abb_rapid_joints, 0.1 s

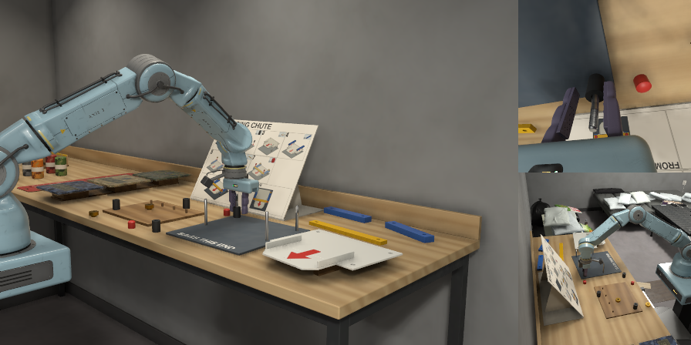R joints 20 56 19 75 -36 61 -16, 682 -100 35, 1 1 -100, -5 100 1, 34. Torso joints 488. Base. Camera -348 -1204 379, 71 69 -16, 70 -71 1
MoveAbsJ [19.7,56.1,19.4,74.6,-36.3,61.0,-15.6], vmax, fine, tool0;
g_MoveTo 34.3;
Set_torso [487.8];
Set_base [0.0,0.0,0.0];

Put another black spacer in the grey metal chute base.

MoveAbsJ [19.7,55.6,19.5,74.7,-36.2,61.5,-15.8], vmax, fine, tool0;
